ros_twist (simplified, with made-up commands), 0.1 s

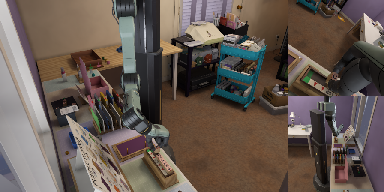R 467 333 136, 2 0 -100, -78 63 -1, 8, tips 20 37 148, 21 75 150, 8 54 76, -14 51 67. Base. Camera 1169 617 888, -77 -37 -52, -42 91 -4

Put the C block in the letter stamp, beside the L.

twist: {linear: {x: 0.001, y: 0.003, z: -0.012}, angular: {x: 0.00, y: 0.00, z: 0.00}}
gripper: {position: 0.000}
thumb: {thumb_x: 0.000, thumb_y: 0.000, thumb_z: 0.000}
index: {index_x: 0.000, index_y: 0.000, index_z: 0.000}
middle: {middle_x: 0.000, middle_y: 0.000, middle_z: 0.000}
ring: {ring_x: 0.000, ring_y: 0.000, ring_z: 0.000}
cmd_vel: {linear: {x: 0.000, y: 0.000}, angular: {z: 0.00}}
